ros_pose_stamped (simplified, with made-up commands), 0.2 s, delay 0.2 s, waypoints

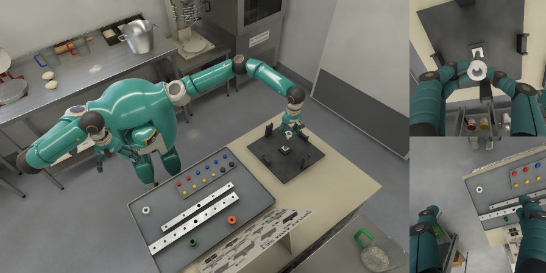R 365 -71 328, 0 0 -100, 0 100 0, 126, tips 0 -75 146, 12 74 147, -12 74 147. L 341 681 153, 0 2 -100, 1 -100 -2, 25, tips 0 22 145, 12 -21 146, -12 -19 146. Base. Camera 999 162 1099, -64 11 -76, 29 95 -10
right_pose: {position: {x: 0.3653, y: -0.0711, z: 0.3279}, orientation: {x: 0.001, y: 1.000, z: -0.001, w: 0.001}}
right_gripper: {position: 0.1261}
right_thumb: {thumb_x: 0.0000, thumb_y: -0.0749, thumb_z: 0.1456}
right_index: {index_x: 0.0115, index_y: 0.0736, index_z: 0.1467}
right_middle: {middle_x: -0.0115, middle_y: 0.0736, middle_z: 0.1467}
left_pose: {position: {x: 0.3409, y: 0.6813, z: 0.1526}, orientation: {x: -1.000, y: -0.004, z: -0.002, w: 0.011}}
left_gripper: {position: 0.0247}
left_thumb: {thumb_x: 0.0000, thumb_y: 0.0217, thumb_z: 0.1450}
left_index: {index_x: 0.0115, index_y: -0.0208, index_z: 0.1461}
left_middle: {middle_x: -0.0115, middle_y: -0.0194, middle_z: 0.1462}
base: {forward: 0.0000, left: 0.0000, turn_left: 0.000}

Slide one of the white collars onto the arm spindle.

right_pose: {position: {x: 0.3651, y: -0.0707, z: 0.3276}, orientation: {x: 0.001, y: 1.000, z: 0.001, w: 0.000}}
left_pose: {position: {x: 0.3404, y: 0.6815, z: 0.1326}, orientation: {x: -1.000, y: -0.008, z: -0.002, w: 0.004}}
left_gripper: {position: 0.0086}
left_thumb: {thumb_x: 0.0000, thumb_y: 0.0137, thumb_z: 0.1420}
left_index: {index_x: 0.0115, index_y: -0.0147, index_z: 0.1442}
left_middle: {middle_x: -0.0115, middle_y: -0.0152, middle_z: 0.1445}
base: {forward: 0.0002, left: -0.0002, turn_left: 0.000}
